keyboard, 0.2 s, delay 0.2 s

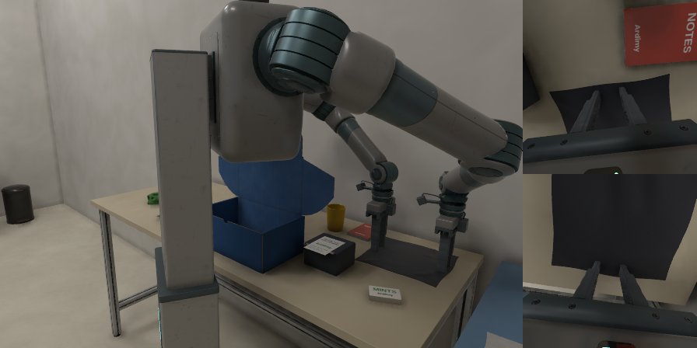R 561 511 971, 0 100 0, 67 0 74, 41. L 404 512 1111, 0 100 0, 67 0 74, 41. Base. Camera 528, 0 23 97, 100 0 0

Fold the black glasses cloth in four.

R> f3 L> f3 s1
